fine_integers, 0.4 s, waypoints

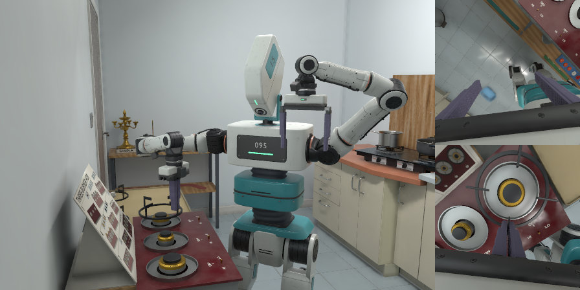R 339 -273 151, 0 0 -100, -100 9 0, 4. L 287 200 416, 0 1 -100, 0 -100 -1, 128. Base. Camera 1514 491 638, -88 -44 -18, -44 90 -1
33924,-27291,15110,21180,-23192,-25,379,28653,20015,41564,-31347,-18,-51,12800,0,0,0

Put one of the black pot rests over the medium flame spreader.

33878,-27344,10890,21156,-23167,40,0,28642,19997,41563,-31346,-19,-49,12800,0,1,-1
